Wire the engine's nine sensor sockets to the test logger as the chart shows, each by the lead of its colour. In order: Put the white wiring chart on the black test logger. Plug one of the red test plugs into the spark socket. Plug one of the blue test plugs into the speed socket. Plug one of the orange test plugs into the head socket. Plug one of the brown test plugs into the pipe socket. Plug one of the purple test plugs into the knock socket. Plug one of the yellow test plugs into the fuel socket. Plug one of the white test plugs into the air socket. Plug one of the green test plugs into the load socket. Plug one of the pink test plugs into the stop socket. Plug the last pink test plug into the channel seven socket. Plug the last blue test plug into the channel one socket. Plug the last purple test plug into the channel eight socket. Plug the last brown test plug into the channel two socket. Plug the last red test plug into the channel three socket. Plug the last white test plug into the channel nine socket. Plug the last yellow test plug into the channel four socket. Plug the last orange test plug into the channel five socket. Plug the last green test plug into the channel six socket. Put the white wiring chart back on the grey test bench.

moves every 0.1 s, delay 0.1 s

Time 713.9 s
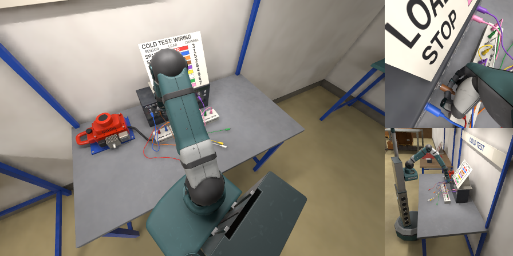C553 R448680413434575505572562533001t517535605i519557607m506545563e484556345 E454554

R496498506
R496498507
R496498507
R496498506
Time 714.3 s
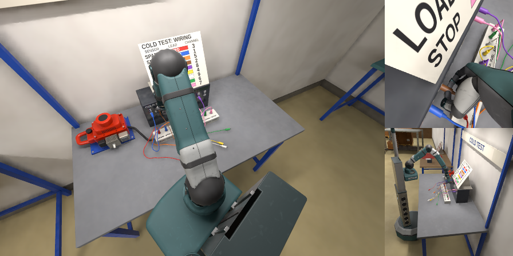C553 R447680414434575505572562533001t517535605i519558608m506545563e484557345 E454554

hold
R496498506501499500500
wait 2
R498498502t503511495i502488494
R499498500t501503499i501496499
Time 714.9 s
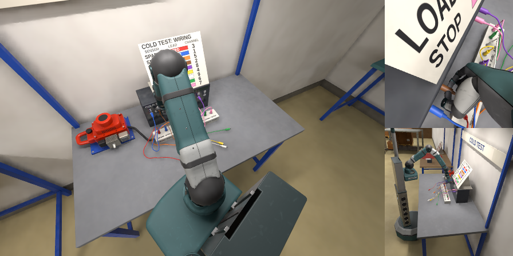C553 R447680414434575505572562533001t517536605i519558608m506545563e484557346 E454554

R499498500t499499500i499501500
R500497500t499496500i498503499
R506493497500501500500t499494500i499505499
R512486494500502500500t500493501i499506498m500499505
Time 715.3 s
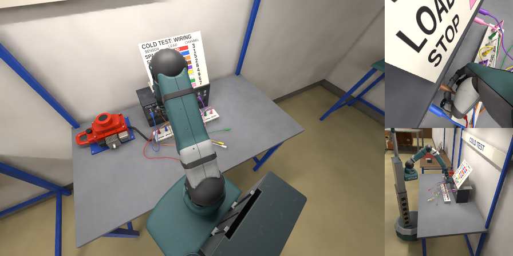C553 R448679413434575505571561533005t517533606i519561609m506545563e485556344 E454554

R517474492500502500500i498505499m500499506
R518465490499500499500m500500506
R516465488498492496500i499500501m500500506
R513470487496483494500m500500505
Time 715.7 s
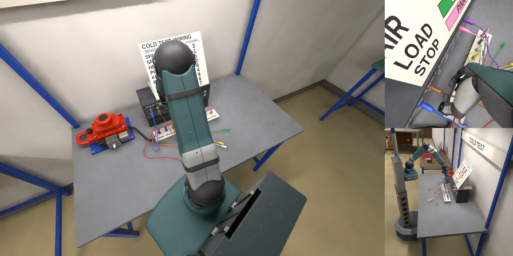C553 R454669411434575507572561532012t517528606i517566607m506544568e489548338 E454554

R510480487494476492500m500500504
R508490488493472492500
R507495488493470492500
R506496487493470494500
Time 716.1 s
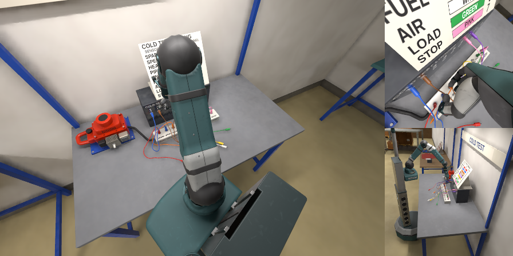C553 R459660403446581477563557553012t517528607i517566608m506544574e493544333 E454554

R505496487493471495500
R505497487492471496500
R505498488492471496500
R505498487492470497500
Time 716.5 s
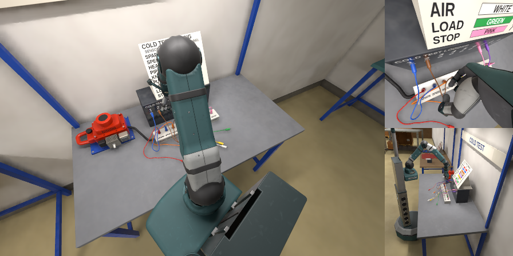C553 R463658396469581450540559570012t517527607i517566608m506544574e493545334 E454554

R505498486492470498500
R505499486491470499500
R505500486491470500500
R505500486491469501500
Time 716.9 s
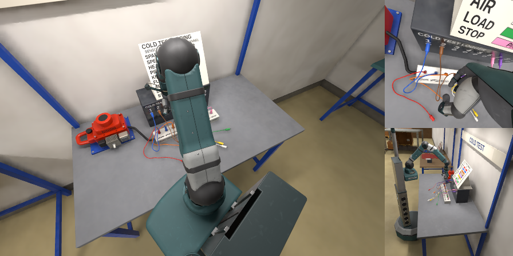C553 R466658390497574432509568573012t517527607i517566608m506544574e492546336 E454554

R505500486490469502500
R505500485490470502500
R504500484490470503500
R504500484490470504500
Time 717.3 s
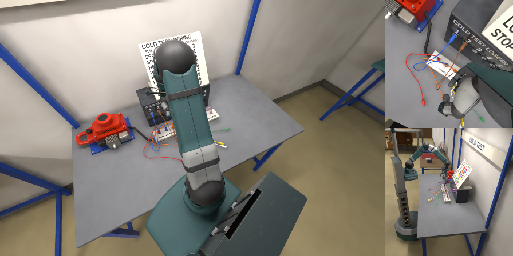C553 R469657383528564429476577560012t517527607i517566608m506544574e490548338 E454554

R505501484489471504500
R506502485489471505500
R505503485489471506500
R505504483489471506500
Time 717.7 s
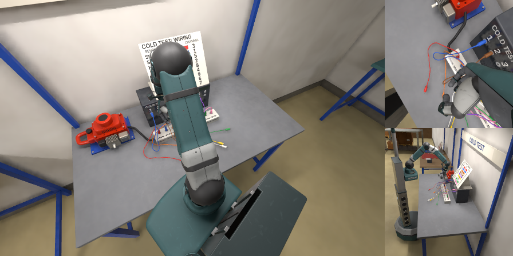C553 R472658377554557438450581531012t517527607i517566608m506544574e488550339 E454554

R506506483488472507500
R506508483487472507500
R506510483487472508500
R506511483487473509500
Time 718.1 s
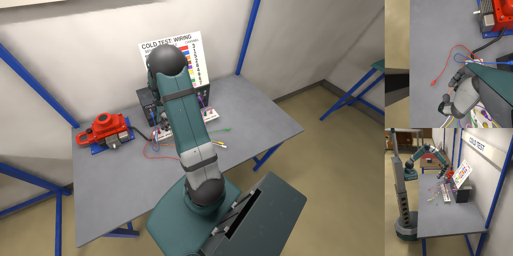C553 R475660370571554455437577492012t517527607i517566608m506544574e485551339 E454554

R507513483487473509500
R507515484487474510500
R507518483486475510500
R507520484486476510500
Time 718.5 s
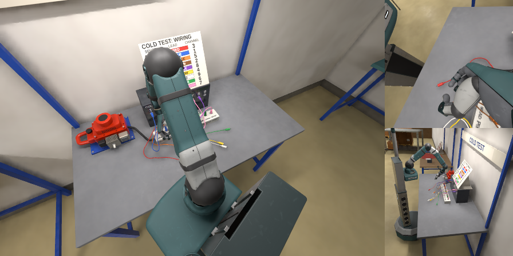C553 R478666363578557474438562452012t517527607i517566608m506544574e482554341 E454554

R507523484485476511500
R507524484485477512500
R508526484485477512500
R509528484484478513500
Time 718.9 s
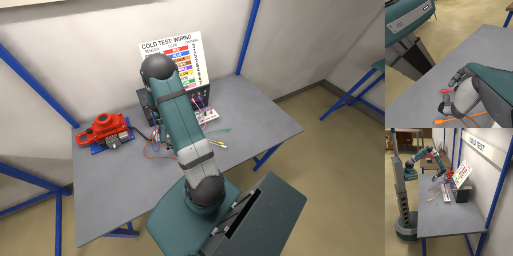C553 R481677357574566488453539421012t517527607i517566608m506544574e478559344 E454554

R509529484484478514500
R508530485484480514500
R506533487487484511500
R504534491490489508500
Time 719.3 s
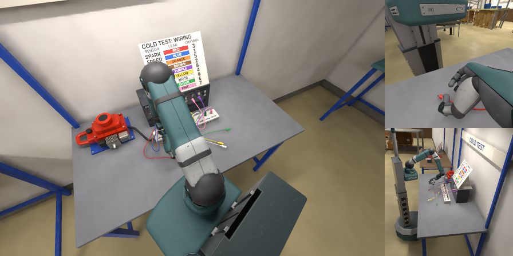C553 R484690350563577492475510404012t517527607i517566608m506544574e474568349 E454554

R503530496495494505500
R501523499
R500512500
R500504500
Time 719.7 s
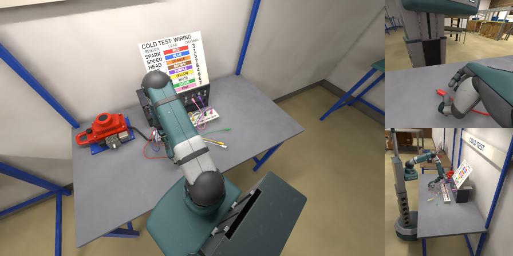C553 R485702348559580491482503402012t517527607i517566608m506544574e472578354 E454554

R500500500500500500500
hold
hold
R504504497500501500500
R508509495500502500500
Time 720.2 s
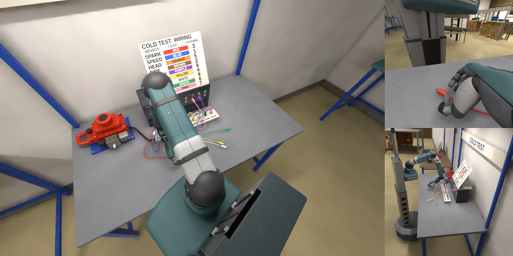C553 R485702349559580491482503402012t517527607i517566608m506544574e471579354 E454554

R508513494
R506516495500501500500
R503516497
R501513499
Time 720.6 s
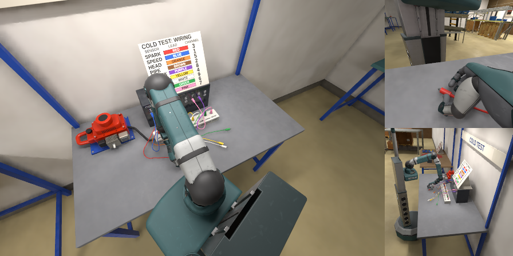C553 R488708346559580490480503402012t517527607i517566608m506544574e472583356 E454554

R500507500
hold
hold
Rt500505500i500495501
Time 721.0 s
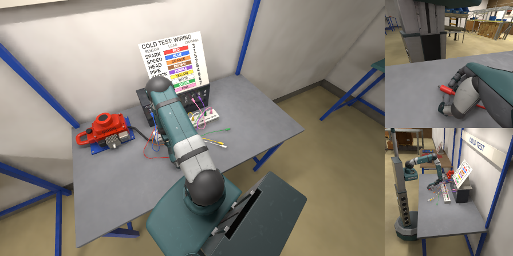C553 R488711346559580490480502402012t517527607i518566607m506544574e472586358 E454554

hold
R500501500
Ri501495500
Rt500502500i500495500
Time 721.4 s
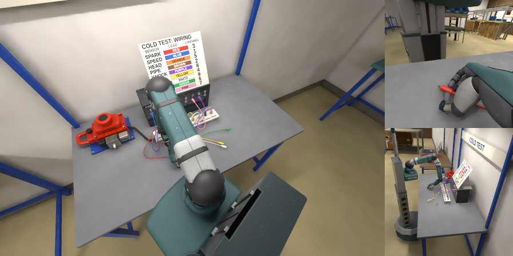C553 R488711346559580490480502402007t517531607i518562608m506544574e472585357 E454554

Rt500498500
Rt500501498i500498498
Rt501508495i501493495m500500498
R500500501t502515492i503488492m500500497
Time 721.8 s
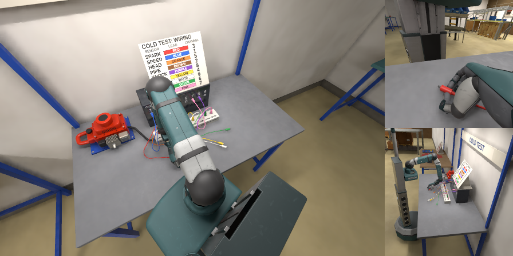C553 R488711346559580490480502402005t517531607i518558608m506544574e472585357 E454554

R500498500m500500497
R500496500t501510496i502490496m500500497
R500494500m500500497
R500491500t501508497i501491496m500500497
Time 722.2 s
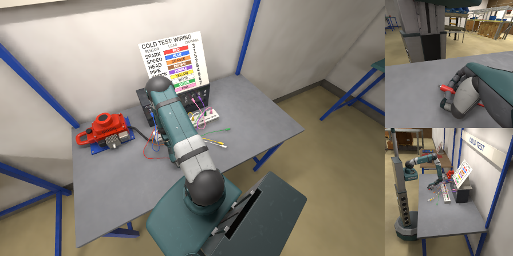C553 R488710346559580490480503402001t518535605i519558607m507544570e472585357 E454554

R500488500t501505498i501493496m500500497
R500487500m500500497
R500487500m500500497
R501492500m500500497
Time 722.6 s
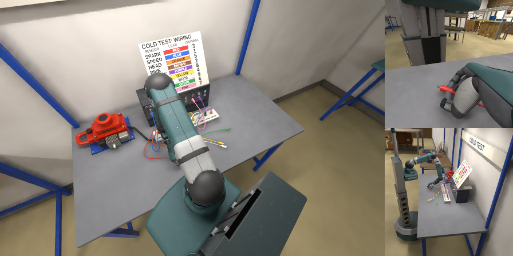C553 R488705346559580490480503402002t517534606i519558608m507544567e473581356 E454554

R500497500
hold
R500500500m500501499
R501498500
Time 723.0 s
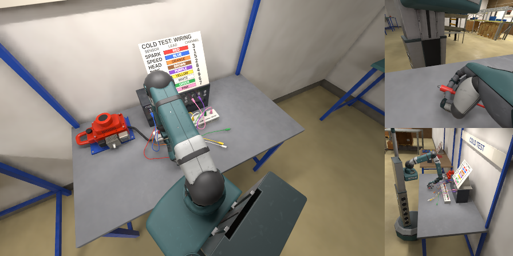C553 R488703346559580490480503402002t517534606i519558608m507544564e473579355 E454554

R500491500
R500481500501501499500
R499471502503503498500
R498465505506506495500t501506497i501492495
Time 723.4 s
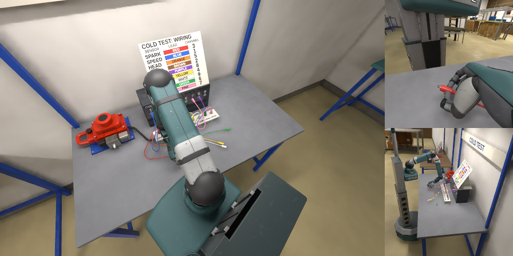C553 R488699346559580490479503402002t517534606i519558608m507545563e474575353 E454554

R496465509510512491500t501508496i501490494
R495468512513517488500t502510495i502489493
R494471513514519487500t502511494i503488492
R494474514515520488500t502513493i503486491
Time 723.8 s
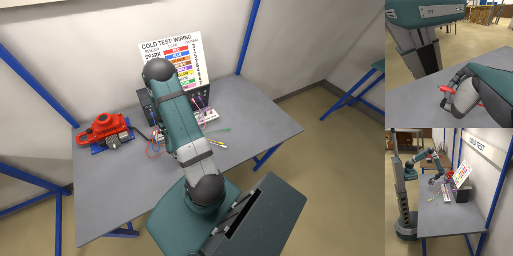C553 R487685350566574491465520408002t517534606i518557608m507545563e478563347 E454554

R494476514514520489500t502514492i503485490
R495477514514521489500t502514493
R495478514513522489500
R495480514513522490500
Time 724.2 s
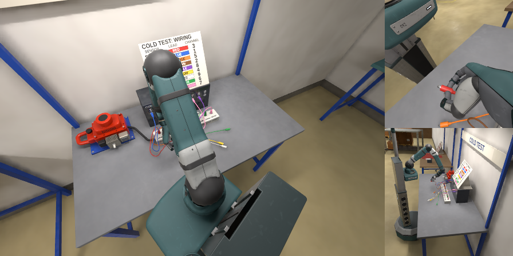C553 R484673355575564484446546430002t517535605i519557607m507545563e482555342 E454554

R495482515513523490500t502513494i502486491
R495483515513523491500t502508496i501490494m500500499
R496485514512523491500t502505498i501493496
R496487514512524492500i501493496
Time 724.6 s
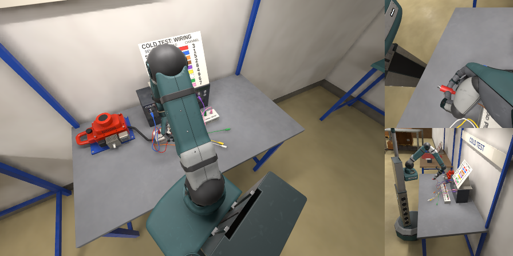C553 R482665361576558470435565461002t517535606i519557607m507545563e485550338 E454554

R496489515512525492500
R496490515511526492500
R496492515511526493500
R496493515511526494500
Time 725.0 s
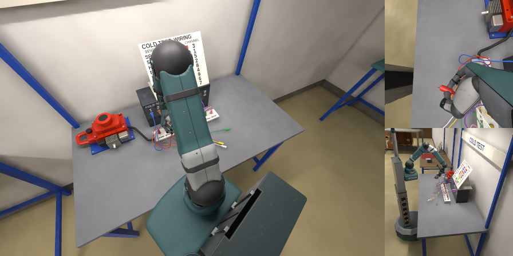C553 R480660367568555452436577498002t518534606i518557607m507545562e489548337 E454554

R497494514511526494500
R497496514510526495500t501506497i502492495
R497497514510526495500i501493496
R497498514510527496500i502492495
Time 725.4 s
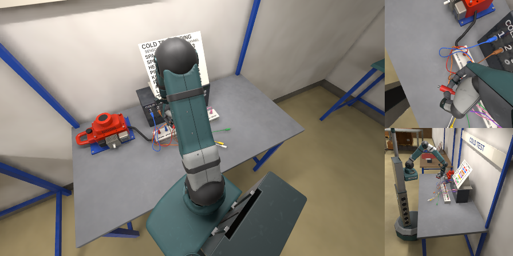C553 R478658372552559438449580533002t518534606i519557607m507545562e491546335 E454554

R497499513510527496500t501505498i501493496
R497499513510527497500t501507497i502491495
R497499513510528498500t501509496i501490494
R498500513509528498500t501511495i502489493
